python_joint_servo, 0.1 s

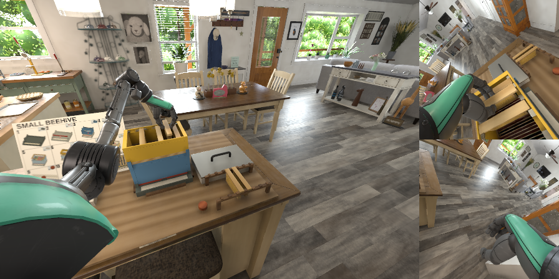R joints 64 101 -30 117 97 -83 22, 366 -405 1350, 0 0 -100, 100 -1 0, 34, tips 15 22 124, 21 72 125, 4 72 125, -13 72 122, -27 74 109. L joints 54 45 7 54 56 -99 -59, 522 531 1175, 1 0 -100, -80 60 -1, 16, tips 15 -31 124, 24 -62 126, 7 -63 125, -11 -43 56, -22 -42 51. Torso joints 421. Base. Head 31 32. Camera 79 47 1502, 72 44 -53, 52 -85 0
right.servo_j([1.113, 1.758, -0.530, 2.039, 1.693, -1.443, 0.377])
right.gripper.move(0.034)
right.move_thumb(0.015, 0.022, 0.124)
right.move_index(0.021, 0.072, 0.125)
right.move_middle(0.004, 0.072, 0.125)
right.move_ring(-0.013, 0.072, 0.122)
right.move_little(-0.027, 0.074, 0.109)
left.servo_j([0.947, 0.783, 0.125, 0.936, 0.969, -1.731, -1.023])
left.gripper.move(0.016)
left.move_thumb(0.015, -0.031, 0.124)
left.move_index(0.024, -0.062, 0.126)
left.move_middle(0.007, -0.063, 0.125)
left.move_ring(-0.011, -0.043, 0.056)
left.move_little(-0.022, -0.042, 0.051)
torso.move(0.421)
base.move(0.000, 0.000, 0.000)
head.move(0.547, 0.558)

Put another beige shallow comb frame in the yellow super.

right.move_middle(0.004, 0.071, 0.125)
right.move_ring(-0.013, 0.071, 0.122)
left.servo_j([0.920, 0.779, 0.133, 0.937, 0.972, -1.713, -1.033])
left.gripper.move(0.001)
left.move_thumb(0.016, -0.038, 0.123)
left.move_index(0.023, -0.058, 0.124)
left.move_middle(0.007, -0.059, 0.124)
left.move_ring(-0.011, -0.044, 0.055)
head.move(0.544, 0.558)
